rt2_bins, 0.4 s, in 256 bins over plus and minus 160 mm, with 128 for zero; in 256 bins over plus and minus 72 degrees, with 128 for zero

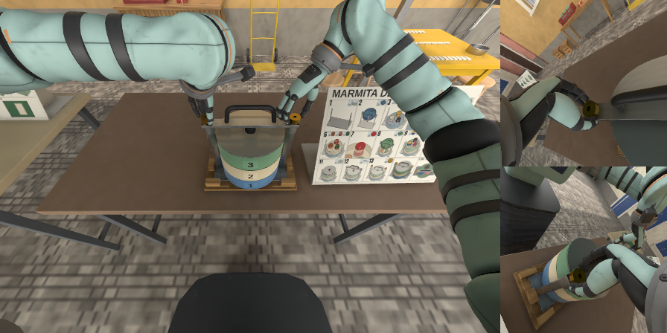R 526 -113 234, 0 0 -100, -42 91 0, 34, tips 13 17 104, 18 63 106, 3 63 105. L 526 113 234, 0 0 -100, -80 -60 0, 33, tips 12 -17 104, 18 -63 105, 4 -63 106. Base. Head 0 43. Camera 182 0 506, 57 0 -82, 0 -100 0

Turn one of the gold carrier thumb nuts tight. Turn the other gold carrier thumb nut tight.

0 128 128 128 127 128 122 182 128 131 128 128 123 128 128 123 128 128 127 128 128 128 122 175 129 125 129 128 131 128 128 131 128 128 128 128 128 128
